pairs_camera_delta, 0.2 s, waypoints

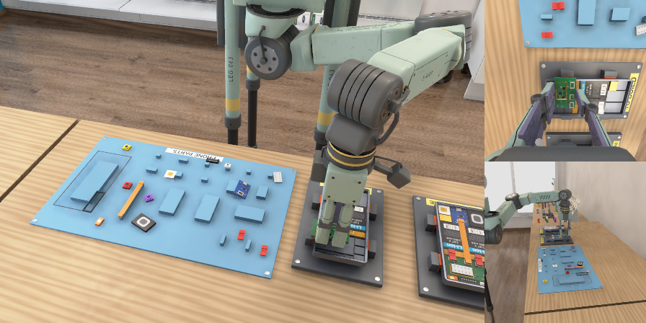R 146 101 655, -1 75 66, 25 -64 72, 37. Camera 1433, 0 -75 -66

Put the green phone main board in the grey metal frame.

position x=+9 y=+9 z=+0 rotation rx=-0.3 ry=+0.2 rz=-0.3 grip=-2
